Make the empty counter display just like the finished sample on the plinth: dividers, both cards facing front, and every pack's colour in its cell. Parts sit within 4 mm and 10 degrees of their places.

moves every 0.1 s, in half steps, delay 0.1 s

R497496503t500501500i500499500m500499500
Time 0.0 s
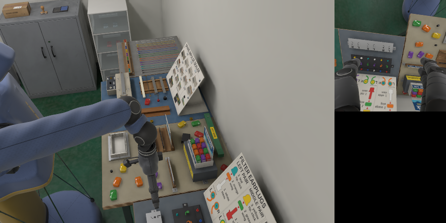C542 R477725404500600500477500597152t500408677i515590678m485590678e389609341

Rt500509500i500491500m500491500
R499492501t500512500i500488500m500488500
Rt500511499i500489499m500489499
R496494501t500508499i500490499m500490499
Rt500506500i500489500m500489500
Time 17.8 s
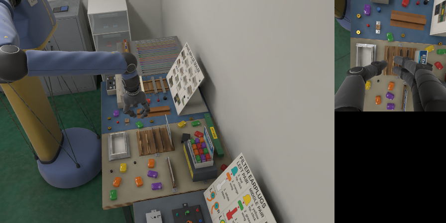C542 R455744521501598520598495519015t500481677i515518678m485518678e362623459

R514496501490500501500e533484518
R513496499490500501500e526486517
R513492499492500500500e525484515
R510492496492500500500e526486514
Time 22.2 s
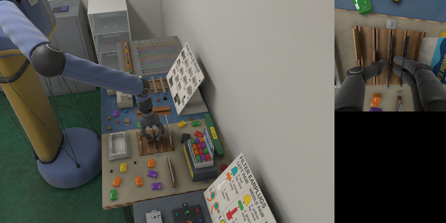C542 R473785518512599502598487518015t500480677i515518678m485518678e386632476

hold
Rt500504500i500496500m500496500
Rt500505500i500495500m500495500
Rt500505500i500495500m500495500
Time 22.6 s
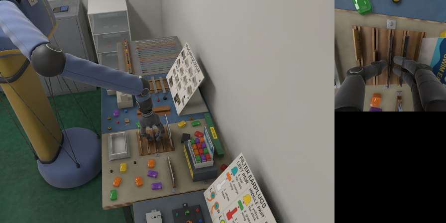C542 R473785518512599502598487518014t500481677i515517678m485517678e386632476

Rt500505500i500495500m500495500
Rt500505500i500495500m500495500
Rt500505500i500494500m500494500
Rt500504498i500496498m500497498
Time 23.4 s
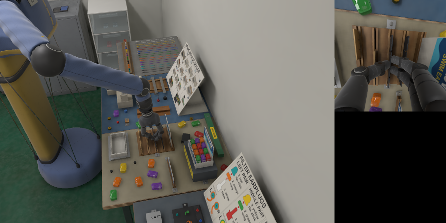C542 R473785518512599502598487518000t500490676i515509678m485509677e385632476

R466458496i500481491
R448450493501496499500
R428452490500490497500e437474452
R410460485502488496500e426476449
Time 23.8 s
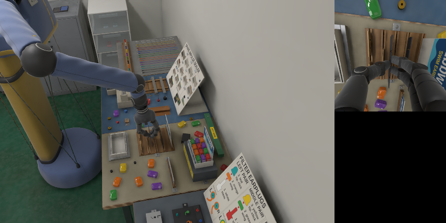C542 R466777517513599503597486519000t500490675i515509677m485509677e378628469

R399472484502484496500e412482445
R395486483503482494500e402492446
R397502483503482494500e409502456
R403516483502482496500e414506462
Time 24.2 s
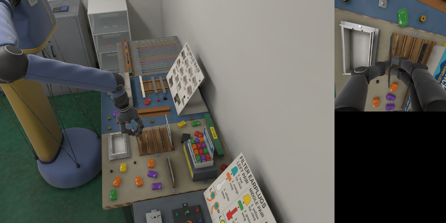C542 R445771513517598505594482530000t500490675i515509677m485509677e358623457

R420522489502486496500e432508473
R442522493502490496500e455506484
R465518497501492499500
R482510498
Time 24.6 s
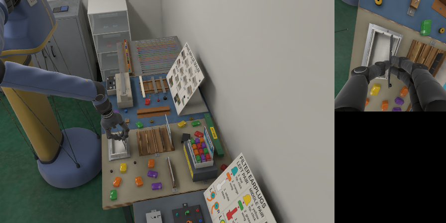C542 R428776510520598508589479540000t500490675i515509677m485509677e343624451

hold
hold
hold
R496500501501500499500
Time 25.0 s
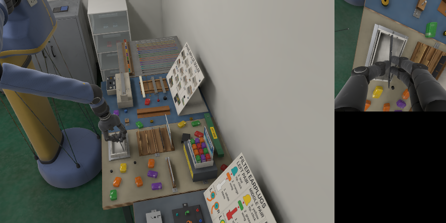C542 R426777510520598509588478541000t500490675i515509677m485509677e341624450

R496506501503500497500
R496508501503502497500
R499508501501506499500e494516500
R503506503500520500500e494522500
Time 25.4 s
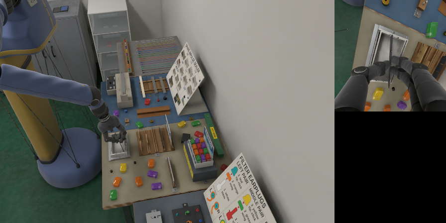C542 R425779510521597510588477541000t500490675i515509677m485509677e340625450

R501506504500532500500
R503504506499532499500
R504506504499526499500
R500506503500514500500
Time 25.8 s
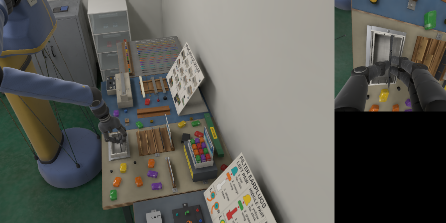C542 R426781510523597506595477523000t500490675i515509677m485509677e340629450

R497504503
R497502503
hold
R500502503
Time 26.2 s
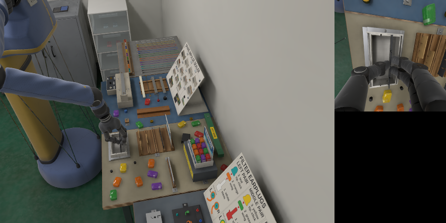C542 R426782510523597505596477517000t500490675i515509677m485509677e341629451

hold
hold
R496500501
R494500503
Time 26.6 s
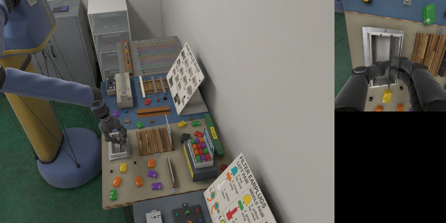C542 R426782510523597505596477517000t500490675i515509677m485509677e342630451

R493500501
R491498502
R491498502
R493498501
